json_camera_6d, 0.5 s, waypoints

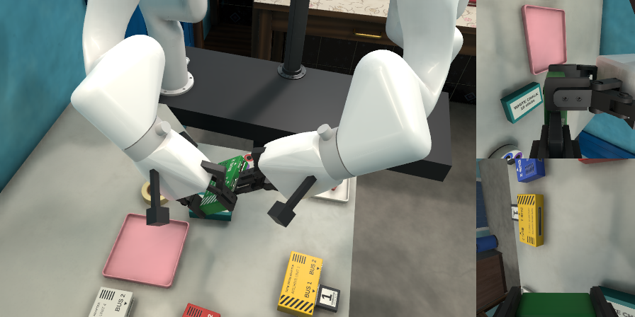R -45 74 712, 61 65 46, -75 27 61, 59. L 26 35 699, -75 26 61, -60 -65 -46, 9. Camera 719, 0 -67 -75
{"right": {"position": [-0.045, 0.074, 0.712], "rotation": [-0.270, 0.710, -0.650, -0.748, 0.270, 0.606], "gripper": 0.059}, "left": {"position": [0.026, 0.035, 0.699], "rotation": [-0.278, 0.710, -0.647, -0.601, -0.654, -0.459], "gripper": 0.009}}

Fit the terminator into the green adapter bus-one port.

{"right": {"position": [-0.039, 0.072, 0.707], "rotation": [-0.270, 0.712, -0.649, -0.744, 0.274, 0.610], "gripper": 0.050}, "left": {"position": [0.022, 0.035, 0.705], "rotation": [-0.280, 0.712, -0.644, -0.603, -0.653, -0.459], "gripper": 0.000}}
